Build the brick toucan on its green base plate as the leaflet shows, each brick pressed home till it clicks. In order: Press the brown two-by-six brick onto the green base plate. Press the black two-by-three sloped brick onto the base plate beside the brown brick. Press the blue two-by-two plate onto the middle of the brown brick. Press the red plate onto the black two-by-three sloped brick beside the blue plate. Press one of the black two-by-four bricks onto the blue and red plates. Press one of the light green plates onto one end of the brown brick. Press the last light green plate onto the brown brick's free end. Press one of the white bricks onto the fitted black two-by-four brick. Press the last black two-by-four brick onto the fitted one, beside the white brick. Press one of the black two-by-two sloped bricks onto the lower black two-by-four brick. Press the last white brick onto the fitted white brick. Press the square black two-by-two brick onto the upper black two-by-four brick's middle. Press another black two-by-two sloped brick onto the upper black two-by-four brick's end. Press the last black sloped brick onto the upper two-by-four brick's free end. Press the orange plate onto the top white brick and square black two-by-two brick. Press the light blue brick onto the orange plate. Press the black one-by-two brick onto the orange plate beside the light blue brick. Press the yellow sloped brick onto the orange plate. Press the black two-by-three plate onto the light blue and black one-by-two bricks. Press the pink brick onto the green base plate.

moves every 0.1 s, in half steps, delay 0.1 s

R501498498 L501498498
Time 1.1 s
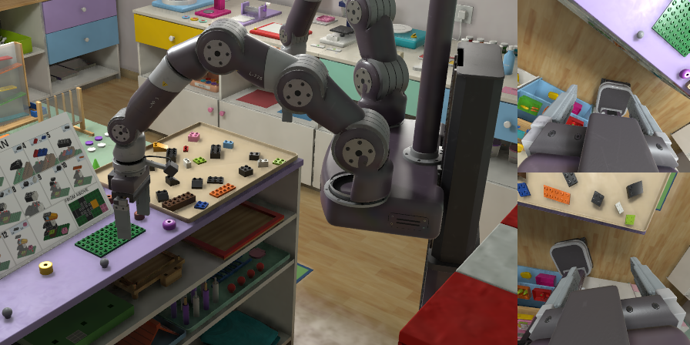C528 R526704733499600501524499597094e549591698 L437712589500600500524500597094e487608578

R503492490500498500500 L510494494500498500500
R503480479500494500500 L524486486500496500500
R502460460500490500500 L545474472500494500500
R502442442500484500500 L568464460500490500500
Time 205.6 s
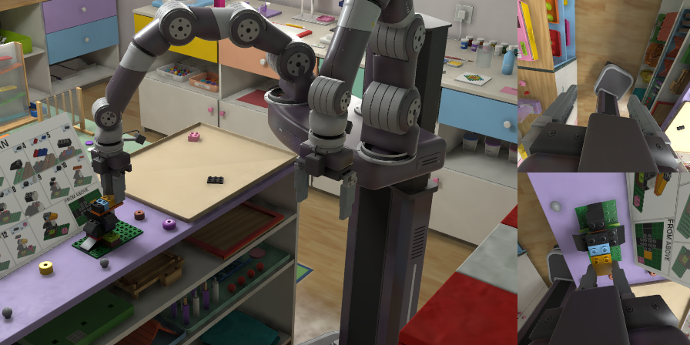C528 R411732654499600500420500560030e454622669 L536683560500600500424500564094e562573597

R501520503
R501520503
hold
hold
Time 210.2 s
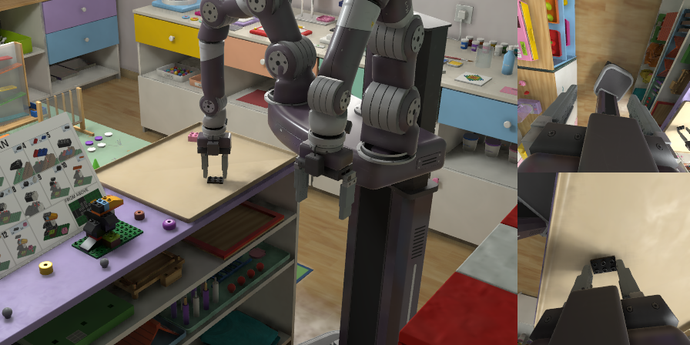C528 R471754730500600500400500504046e478628725 L535683560500600500424500565094e562573596

hold
hold
R500500500500500500483
hold
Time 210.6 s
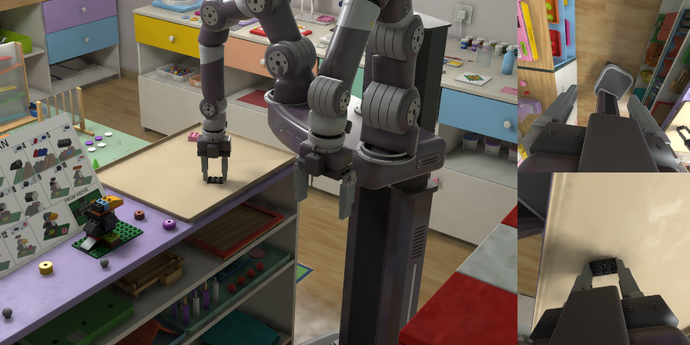C528 R471756730500600500400500504046e478630725 L535683561500600500424500564094e562573596

hold
hold
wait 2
R503476499
R499450497
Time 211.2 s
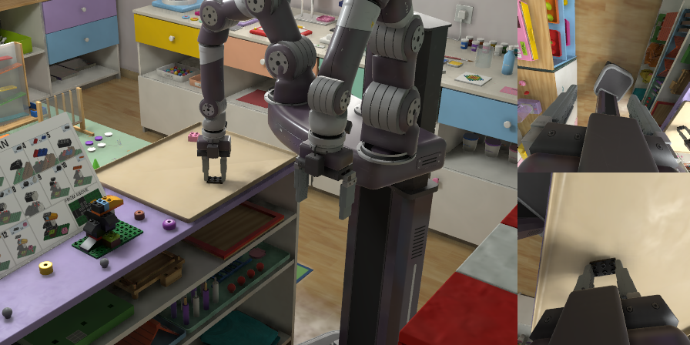C528 R471756730500600500400500504040e477630725 L535683560500600500424500564094e562573596

R487436482500494500500
R475434463500488500500
R458448443500482500500
R446466424500476500500
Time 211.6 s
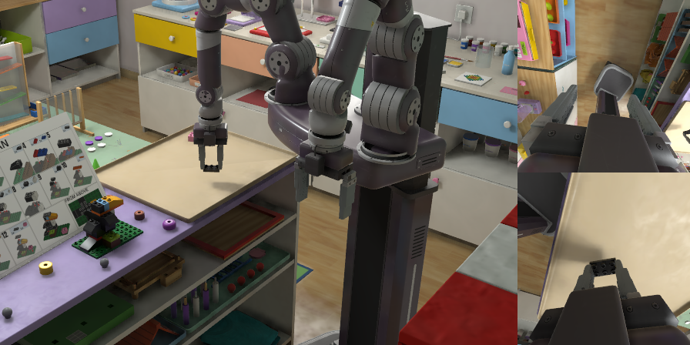C528 R467743726500600500400500500040e476617720 L535683561500600500424500564094e562573596

R441474417498472499500
R441476420497474501500e424474442 Le500502500
R444478424497474501500e429476443 Le500504500
R449480426499476502500
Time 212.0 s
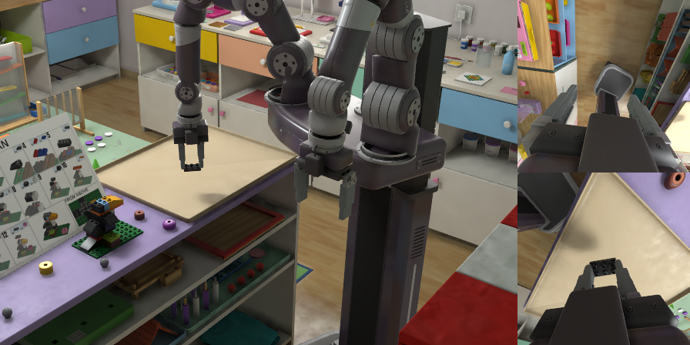C528 R454736709500600501402500481040e464610706 L535683560500600500424500565094e562573596

R450482425499476502500
R446480420497474501500
R443476416498472499500
R437474415500472500500
